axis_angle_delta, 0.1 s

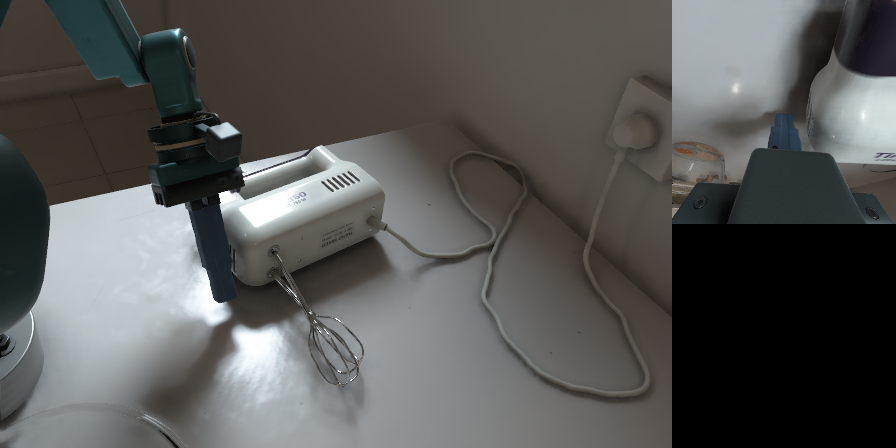R 249 -19 30, 3 -50 -86, 100 6 0, 0. Camera 85 -486 534, 40 65 -64, 88 -46 9

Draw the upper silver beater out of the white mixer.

position: 0.1 -0.6 0.3; rotation: -1.00 -0.07 0.00 8.1; gripper: 0.0
